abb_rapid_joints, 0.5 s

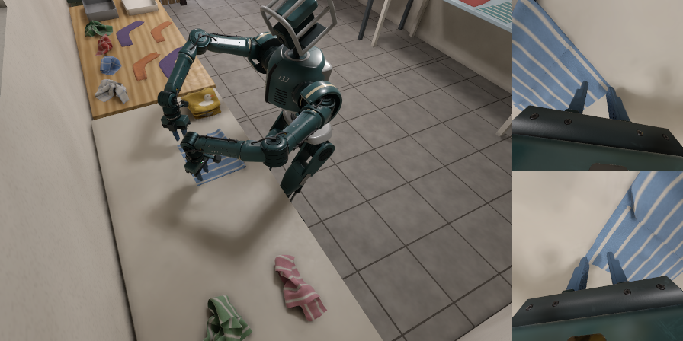R joints 107 16 -126 72 -54 67 -7, 537 -91 906, -8 10 -99, -75 65 13, 34. L joints 95 30 -104 78 105 -81 -8, 523 150 912, -11 -8 -99, 79 59 -13, 34. Torso joints 368. Base. Camera 682 944 1879, -29 -57 -77, -90 44 1
T_ROB_R: MoveAbsJ [106.9,15.7,-126.1,71.6,-54.5,66.8,-7.5], vmax, fine, tool0;
T_ROB_R: g_MoveTo 33.7;
T_ROB_L: MoveAbsJ [95.5,30.4,-103.5,77.9,104.7,-81.4,-7.9], vmax, fine, tool0;
T_ROB_L: g_MoveTo 34.2;
Set_torso [368.1];
Set_base [0.0,0.0,0.0];

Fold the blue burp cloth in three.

T_ROB_R: MoveAbsJ [105.0,13.6,-126.0,69.8,-59.7,66.3,1.3], vmax, fine, tool0;
T_ROB_L: MoveAbsJ [95.1,29.0,-105.9,77.9,100.5,-77.7,-0.1], vmax, fine, tool0;
Set_base [0.0,-0.1,0.0];
